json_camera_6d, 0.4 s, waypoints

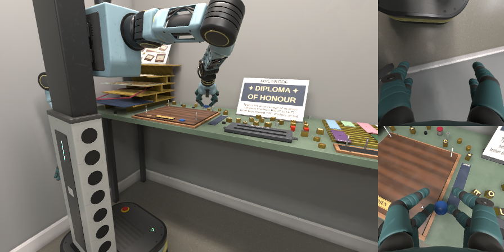R 87 -123 968, 4 53 85, 100 4 -6, 40, tips 18 -28 130, 19 28 131, -19 20 132, -19 -20 132. L -676 274 1112, -13 98 14, -60 3 -80, 112, tips 19 66 131, 19 -66 131, -19 -66 131, -19 66 131. Base. Camera 1074, 2 -96 -29
{"right": {"position": [0.087, -0.123, 0.968], "rotation": [0.064, -0.850, 0.523, 0.997, 0.035, -0.065], "gripper": 0.040, "thumb": [0.018, -0.028, 0.130], "index": [0.019, 0.028, 0.131], "middle": [-0.019, 0.020, 0.132], "ring": [-0.019, -0.020, 0.132]}, "left": {"position": [-0.676, 0.274, 1.112], "rotation": [0.787, 0.192, -0.586, -0.602, 0.034, -0.798], "gripper": 0.112, "thumb": [0.019, 0.066, 0.131], "index": [0.019, -0.066, 0.131], "middle": [-0.019, -0.066, 0.131], "ring": [-0.019, 0.066, 0.131]}, "base": [0.000, 0.000, 0.000]}

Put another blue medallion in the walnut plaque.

{"right": {"position": [-0.036, -0.132, 0.990], "rotation": [-0.330, -0.838, 0.435, 0.885, -0.115, 0.450], "gripper": 0.041, "thumb": [0.019, -0.029, 0.130], "index": [0.019, 0.028, 0.131], "middle": [-0.019, 0.013, 0.130], "ring": [-0.019, -0.013, 0.130]}, "left": {"position": [-0.676, 0.274, 1.112], "rotation": [0.787, 0.191, -0.586, -0.602, 0.034, -0.798], "gripper": 0.112, "thumb": [0.019, 0.066, 0.131], "index": [0.019, -0.066, 0.131], "middle": [-0.019, -0.066, 0.131], "ring": [-0.019, 0.066, 0.131]}, "base": [0.000, 0.000, 0.000]}
